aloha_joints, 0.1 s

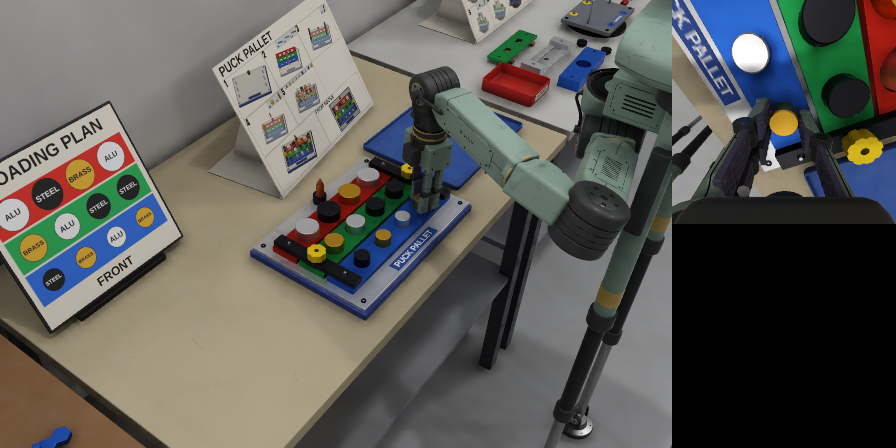R joints -109 99 74 130 73 97 90, 483 240 57, 0 0 -100, 92 -39 0, 29. Torso joints 617. Base. Camera -58 1260 985, 45 -61 -66, -80 -60 1
[-1.909, 1.728, 1.286, 2.263, 1.266, 1.685, 1.579, 0.24, 0.617, 0.000, 0.000, 0.000]

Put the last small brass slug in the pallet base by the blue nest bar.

[-1.909, 1.726, 1.288, 2.263, 1.269, 1.684, 1.579, 0.33, 0.617, 0.000, 0.000, 0.000]
